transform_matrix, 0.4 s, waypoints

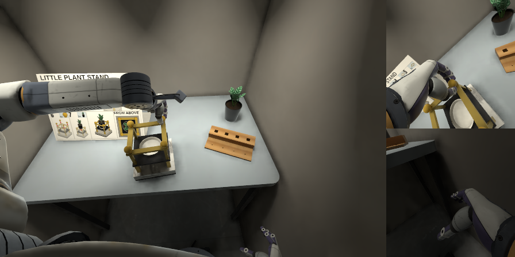R 258 -201 672, 50 50 -70, 71 -71 0, 96, tips 15 -12 123, 21 106 124, 4 106 125, -13 107 122, -28 104 102. L 519 210 1009, 0 0 -100, -99 -16 0, 15, tips 15 -32 124, 24 -63 125, 6 -62 125, -10 -41 58, -20 -37 58. Base. Camera 127 15 1430, 65 13 -75, 19 -98 0
right matrix: 0.500 0.705 0.503 0.258 0.495 -0.709 0.502 -0.201 0.711 -0.001 -0.704 0.672; gripper: 0.096; thumb: 0.015 -0.012 0.123; index: 0.021 0.106 0.124; middle: 0.004 0.106 0.125; ring: -0.013 0.107 0.122; little: -0.028 0.104 0.102
left matrix: 0.165 -0.986 0.003 0.519 -0.986 -0.165 0.002 0.210 -0.001 -0.003 -1.000 1.009; gripper: 0.015; thumb: 0.015 -0.032 0.124; index: 0.024 -0.063 0.125; middle: 0.006 -0.062 0.125; ring: -0.010 -0.041 0.058; little: -0.020 -0.037 0.058
base: 0.000 0.000 0.000

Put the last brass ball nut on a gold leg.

right matrix: 0.500 0.705 0.503 0.258 0.495 -0.709 0.502 -0.201 0.710 -0.002 -0.704 0.672
left matrix: -0.534 -0.846 -0.003 0.519 -0.846 0.534 -0.002 0.212 0.003 0.001 -1.000 1.008; gripper: 0.000; thumb: 0.017 -0.052 0.117; index: 0.022 -0.051 0.122; middle: 0.006 -0.052 0.121; little: -0.020 -0.038 0.057
